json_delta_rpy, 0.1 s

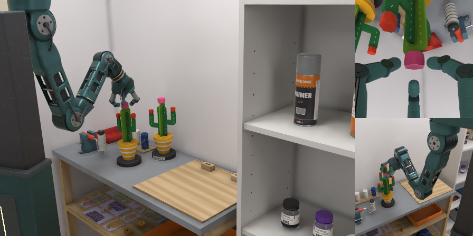R 500 -73 285, 60 29 -75, -5 95 32, 41, tips 0 -31 151, 27 16 152, -21 12 149. Base. Camera -993 -877 724, 89 34 -30, 35 -94 -3

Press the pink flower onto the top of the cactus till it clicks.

{"arm": {"position": {"x": -9.7, "y": -9.2, "z": 4.5}, "grip": 0.34, "middle": {"middle_x": -0.9, "middle_y": 0.8, "middle_z": 0.8}}}
